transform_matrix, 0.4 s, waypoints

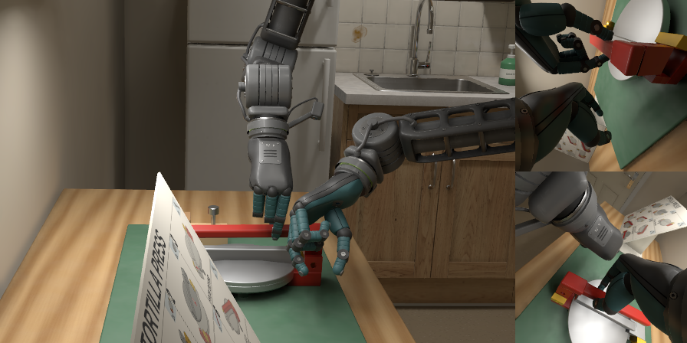R 256 59 104, -6 -16 -99, 34 93 -17, 8, tips 15 30 124, 15 61 126, 7 45 63, -10 43 56. L 245 193 88, 19 65 -73, -96 29 0, 20, tips 15 -22 124, 15 -72 126, 7 -44 74, -10 -41 66. Base. Camera 742 1114 496, -38 -89 -25, -92 38 4
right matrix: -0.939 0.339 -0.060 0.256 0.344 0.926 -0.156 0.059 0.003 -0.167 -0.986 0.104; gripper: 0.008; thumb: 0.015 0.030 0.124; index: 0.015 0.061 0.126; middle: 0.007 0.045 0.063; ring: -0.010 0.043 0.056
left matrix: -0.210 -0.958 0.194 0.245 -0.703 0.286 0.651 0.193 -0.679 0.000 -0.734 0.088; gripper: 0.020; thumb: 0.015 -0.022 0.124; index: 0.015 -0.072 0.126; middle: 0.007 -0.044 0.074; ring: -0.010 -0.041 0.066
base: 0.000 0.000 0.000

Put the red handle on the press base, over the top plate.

right matrix: -0.939 0.343 -0.019 0.254 0.343 0.939 -0.025 0.051 0.010 -0.030 -1.000 0.093; gripper: 0.000; thumb: 0.017 0.055 0.115; index: 0.020 0.036 0.115; middle: 0.006 0.044 0.063
left gripper: 0.021; index: 0.015 -0.071 0.126; ring: -0.010 -0.040 0.066
